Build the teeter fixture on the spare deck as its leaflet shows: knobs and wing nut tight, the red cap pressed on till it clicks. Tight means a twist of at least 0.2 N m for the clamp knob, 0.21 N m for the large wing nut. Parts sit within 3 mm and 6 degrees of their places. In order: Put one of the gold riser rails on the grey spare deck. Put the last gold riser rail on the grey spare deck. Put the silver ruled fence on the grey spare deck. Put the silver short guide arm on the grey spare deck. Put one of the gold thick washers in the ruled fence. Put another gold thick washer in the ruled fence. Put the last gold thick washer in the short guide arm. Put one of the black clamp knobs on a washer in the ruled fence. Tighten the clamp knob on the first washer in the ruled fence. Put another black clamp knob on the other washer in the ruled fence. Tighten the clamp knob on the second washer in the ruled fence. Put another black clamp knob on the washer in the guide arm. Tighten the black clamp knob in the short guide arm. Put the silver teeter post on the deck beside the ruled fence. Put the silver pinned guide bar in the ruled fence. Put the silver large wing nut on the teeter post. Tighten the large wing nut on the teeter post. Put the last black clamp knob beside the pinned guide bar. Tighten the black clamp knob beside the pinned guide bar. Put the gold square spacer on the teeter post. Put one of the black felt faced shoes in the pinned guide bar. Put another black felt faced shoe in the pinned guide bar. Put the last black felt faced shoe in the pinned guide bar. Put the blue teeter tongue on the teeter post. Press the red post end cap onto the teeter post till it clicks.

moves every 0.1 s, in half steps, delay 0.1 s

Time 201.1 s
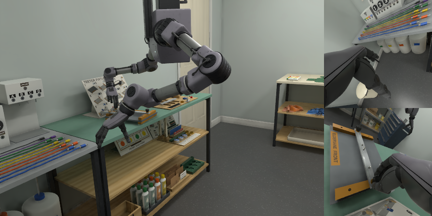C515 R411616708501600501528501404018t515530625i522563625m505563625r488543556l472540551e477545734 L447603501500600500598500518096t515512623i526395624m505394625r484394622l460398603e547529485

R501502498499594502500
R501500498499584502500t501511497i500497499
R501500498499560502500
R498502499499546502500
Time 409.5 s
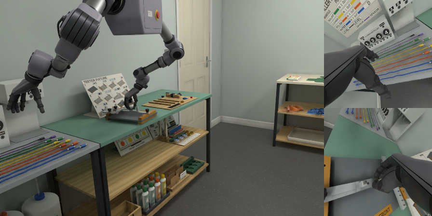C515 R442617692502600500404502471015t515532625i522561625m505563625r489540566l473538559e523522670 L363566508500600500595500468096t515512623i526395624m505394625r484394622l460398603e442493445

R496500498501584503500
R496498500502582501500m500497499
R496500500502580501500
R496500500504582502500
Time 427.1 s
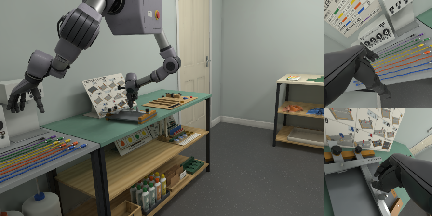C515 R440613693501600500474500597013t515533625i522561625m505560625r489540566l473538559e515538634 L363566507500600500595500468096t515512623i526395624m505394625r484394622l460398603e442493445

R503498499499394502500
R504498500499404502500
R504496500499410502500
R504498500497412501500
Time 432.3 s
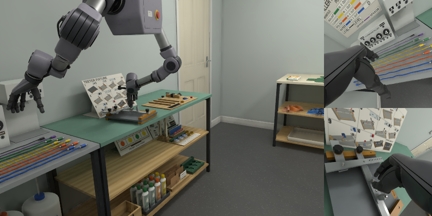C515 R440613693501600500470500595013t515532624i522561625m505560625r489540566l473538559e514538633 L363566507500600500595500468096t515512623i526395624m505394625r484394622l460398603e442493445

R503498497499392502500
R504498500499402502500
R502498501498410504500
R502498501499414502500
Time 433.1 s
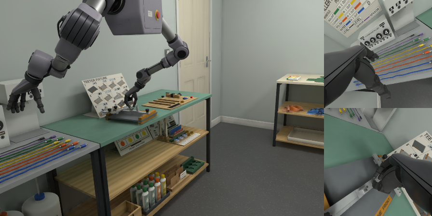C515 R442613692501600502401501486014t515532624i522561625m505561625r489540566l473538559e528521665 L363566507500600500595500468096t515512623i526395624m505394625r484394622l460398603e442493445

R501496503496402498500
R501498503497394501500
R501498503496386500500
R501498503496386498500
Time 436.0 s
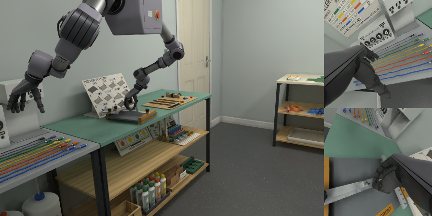C515 R442617692501600500403501475015t515532624i522561625m505562626r489540566l473538559e521522671 L363566508500600500595500468096t515512623i526395624m505394625r484394622l460398603e442493445

R496500500502584501500m500498499
R498500499502582501500
R496500498504580502500t500501499
R496500500504584502500
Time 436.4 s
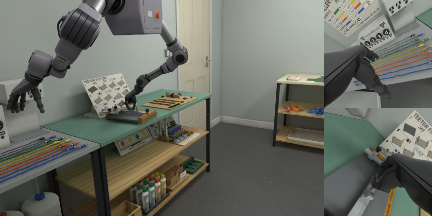C515 R441617692501600499407501536015t515532625i522561625m505562626r489540566l473538559e526528654 L363566507500600500595500468096t515512623i526395624m505394625r484394622l460398603e442493445

R496500500503588499500m500497499
R497502503503592499500
R497502503503602499500
R498500504503610499500t501502500
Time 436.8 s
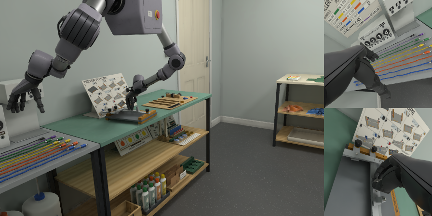C515 R440617692500600499449501586015t515532624i522561625m505562625r489540566l473538559e520535639 L363566507500600500595500468096t515512623i526395624m505394625r484394622l460398603e442493445

R498500504503614499500
R498500504501612498500
R500500504501592498500
R501500503501572498500m500497499
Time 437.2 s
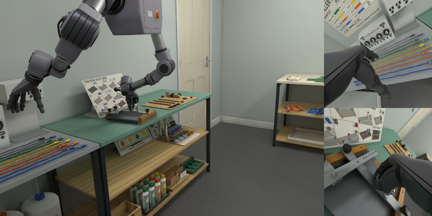C515 R440617693499600499527501596014t515532625i522561625m505562625r489540566l473538559e504542632 L363566507500600500595500468096t515512623i526395624m505394625r484394622l460398603e443493445

R500500500501542498500
hold
hold
R500500500
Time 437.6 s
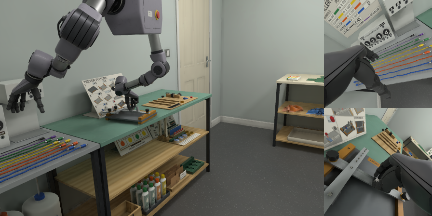C515 R440617694499600500550500587014t515532625i522561625m505561625r489540566l473538559e496544633 L363566508500600500595500468096t515512623i526395624m505394625r484394622l460398603e442493445

R500498500501498498500m500498500
R500494500501478498500
R499488497500454500500m500499500
R502482496500440500500t501501499
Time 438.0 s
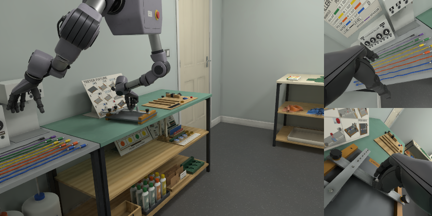C515 R440617694500600500540500592013t515533625i522561625m505560625r489540566l473538559e497544632 L363566507500600500595500468096t515512623i526395624m505394625r484394622l460398603e442493445

R501478498500438500500m500501500
R501482498500440500500t500499500
R501490498499442502500
R499496497499452502500m500501500
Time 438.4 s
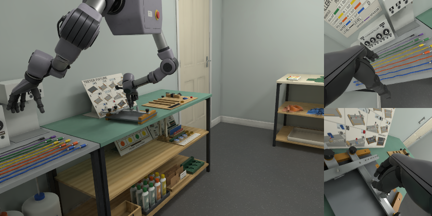C515 R440613693501600500496500600013t516533624i522561625m505560625r489540566l473538559e509540632 L363566508500600500595500468096t515512623i526395624m505394625r484394622l460398603e442493445

R501498498500464500500
R501500498500480500500
hold
hold
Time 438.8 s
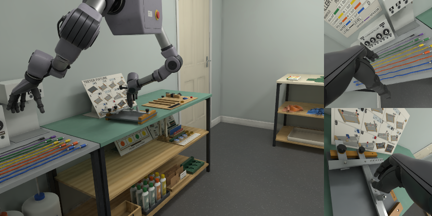C515 R440612693501600500474500596014t516532624i522561625m505561625r489540566l473538559e516538634 L363566508500600500595500468096t515512623i526395624m505394625r484394622l460398603e442493445

R503500499499458502500
R505500498500414500500
R509500500500400500500
R503498499499402502500
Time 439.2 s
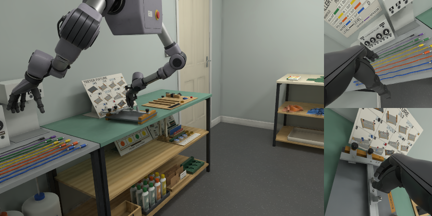C515 R441613692501600500438500579014t516532624i522561625m505561625r489540566l473538559e522534638 L363566508500600500595500468096t515512623i526395624m505394625r484394622l460398603e442493445

R503498499499406502500
R503498499499412502500
R502498501497414501500
R504498502498412499500
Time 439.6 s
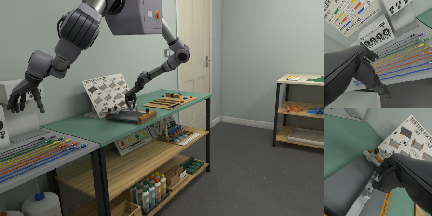C515 R442613692500600501402500522014t516532624i522561625m505561625r489540566l473538559e529526654 L363566507500600500595500468096t515512623i526395624m505394625r484394622l460398603e442493445

R504498502498410499500
R502498501498408499500
R501496503497402501500
R501496503497400501500
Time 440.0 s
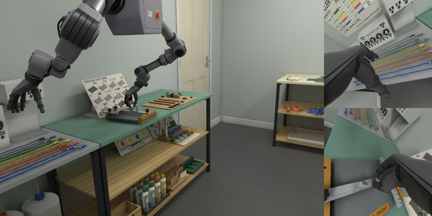C515 R443613692501600502410501456014t516532624i522561625m505561625r489540566l473538559e524518674 L363566508500600500595500468096t515512623i526395624m505394625r484394622l460398603e442493445

R501498503496396498500
R499498502496396498500
R499498502498400499500
R501500503499418497500
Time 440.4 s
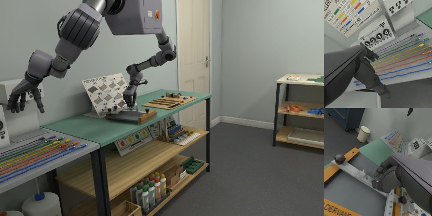C515 R443612693499600501465500406014t516532624i522561625m505561625r489540566l473538559e510524679 L363566508500600500595500468096t515512623i526395624m505394625r484394622l460398603e443493445

R499502502499442497500
R499510502499466497500
R500518500
R501520498501502498500
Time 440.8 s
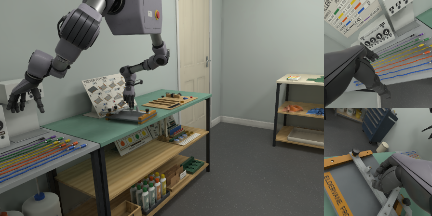C515 R443614693499600500501500400014t516532624i522561625m505561625r489540566l473538559e498530676 L363566507500600500595500468096t515512623i526395624m505394625r484394622l460398603e442493445

R501518498501506498500
R500512500500506500500
R497504501500502500500
hold
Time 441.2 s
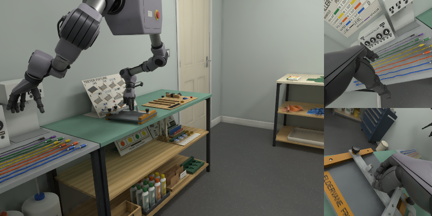C515 R443617693500600500498500400014t516532624i522561625m505561625r489540566l473538559e496532674 L363566507500600500595500468096t515512623i526395624m505394625r484394622l460398603e442493445

R500500500
hold
hold
R500500500500518500500
R501500498500534500500
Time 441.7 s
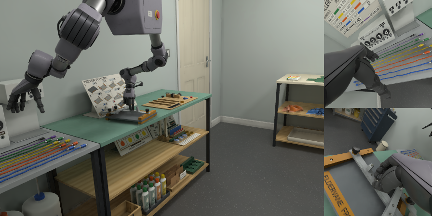C515 R443617693500600500496500400014t516532624i522561625m505561625r489540566l473538559e495532674 L363566507500600500595500468096t515512623i526395624m505394625r484394622l460398603e442493445

R501500498500546500500
R499500497499552502500
R501500498499546502500
R499500497500540500500
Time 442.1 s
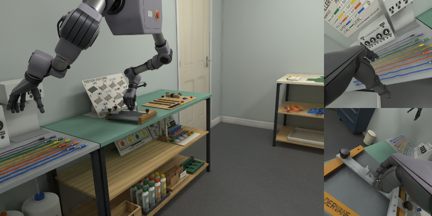C515 R443617693500600500463500407014t516532624i522561625m505562625r489540566l473538559e503528676 L363566508500600500595500468096t515512623i526395624m505394625r484394622l460398603e442493445

R498500499500538500500
R500500500499536502500
R498498499499536502500
R498500499502536501500t500501500
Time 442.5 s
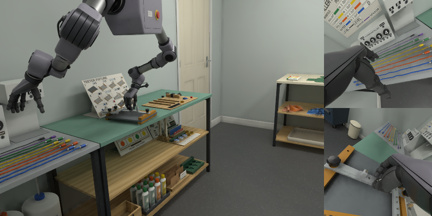C515 R443617693500600500439500421015t515532624i522561625m505563626r489540566l473538559e510525677 L363566507500600500595500468096t515512623i526395624m505394625r484394622l460398603e442493445

R498500499502536501500m500498499
R498500499499534502500
R498500499499534502500
R498500499502536501500m500498499
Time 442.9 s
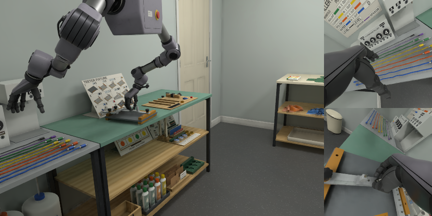C515 R442617692500600499420500440015t515531625i522561625m505562625r489540566l473538559e516523676 L363566507500600500595500468096t515512623i526395624m505394625r484394622l460398603e442493445

R498500499502536501500m500497499
R500500500500536500500t500502500
R499500502500536500500
R499500502500536500500
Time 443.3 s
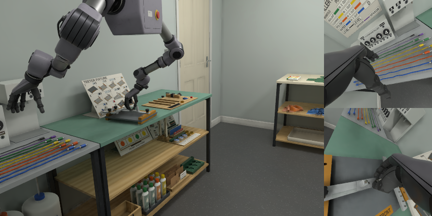C515 R442617692500600500407500464015t514531625i522561625m505563626r489540566l473538559e521522673 L363566507500600500595500468096t515512623i526395624m505394625r484394622l460398603e442493445

R499500502502536501500t501502499
R499500502502536501500m500496499
R499500502500536500500t501502499
R499500502500536500500
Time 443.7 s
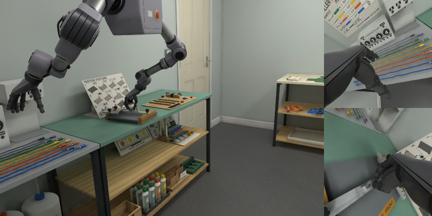C515 R442617692500600500401500490015t514532624i522561625m505563626r489540566l473538559e525523667 L363566507500600500595500468096t515512623i526395624m505394625r484394622l460398603e442493445

R499500502502536501500
R499500502503536499500t501503499m500495498
R499500502501536498500
R501500503500534500500t502504499
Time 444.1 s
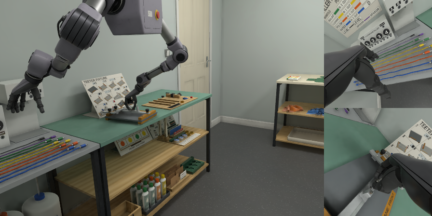C515 R441617692500600500401500516016t514531624i522561625m505563626r489540566l473538559e526526658 L363566507500600500595500468096t515512623i526395624m505394625r484394622l460398603e442493445

R501500503502528501500
R501500503502518501500m500494498
R501500503500514500500t503505500
R501500503501512498500t504506500
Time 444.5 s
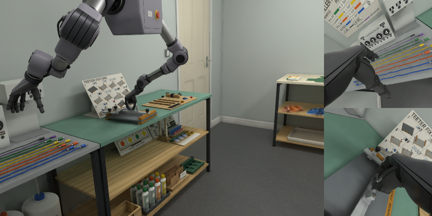C515 R441617692500600500406500533016t513530624i522561625m505563626r489540566l473538559e526528652 L363566507500600500595500468096t515512623i526395624m505394625r484394622l460398603e442493445

R501500503501512498500t504506499m500494497
R501500503500512500500t504507499m500493497
R501500503500514500500t504507498
R501500503500514500500m500493497
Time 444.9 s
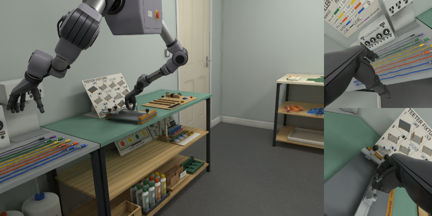C515 R441617692500600499409500541016t514530625i522561625m505563626r489540566l473538559e526529650 L363566507500600500595500468096t515512623i526395624m505394625r484394622l460398603e442493445

R501500503503512499500t505508498
R503500503503512499500
R503500503500514500500t505509498m500492497
R501500503500514500500m500492496
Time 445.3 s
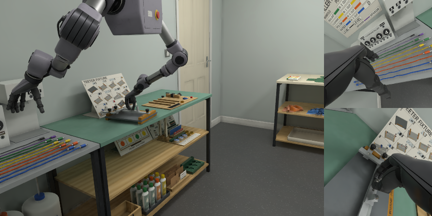C515 R441617692500600500413500549016t514530625i522561625m505563626r489540566l473538559e525530647 L363566507500600500595500468096t515512623i526395624m505394625r484394622l460398603e442493445

R501500503501514498500
R503500503501514498500t505510497
R503500503500514500500t506510497m500491496
R503500503500512500500t506510497
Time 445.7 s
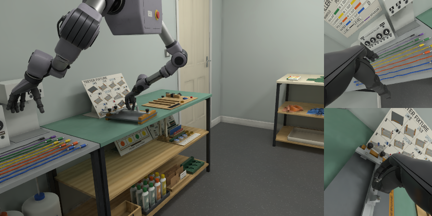C515 R441617692500600500418500557016t514531625i522561625m505563626r489540566l473538559e525531645 L363566507500600500595500468096t515512623i526395624m505394625r484394622l460398603e442493445

R500500504500512500500t506510497
R500500504501514498500t506511497m500490496
R503500503501514498500
R503500503500514500500t506512497
